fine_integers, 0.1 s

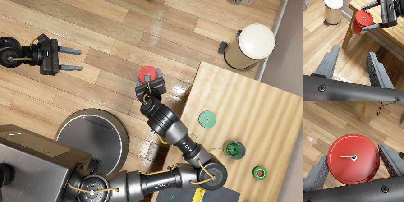R 513 -277 987, 62 34 -70, 65 -73 22, 83. L 453 -38 1138, 30 -72 -62, -89 -45 9, 47. Camera 354 -353 1957, 7 3 -100, 35 -94 0
51254,-27711,98721,-26002,-11202,-11784,8305,45287,-3756,113836,21055,-12371,9421,4746

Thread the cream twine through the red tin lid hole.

50680,-21936,99165,-24758,-12788,-11475,7629,45926,-5987,111062,22309,-11963,9431,4346
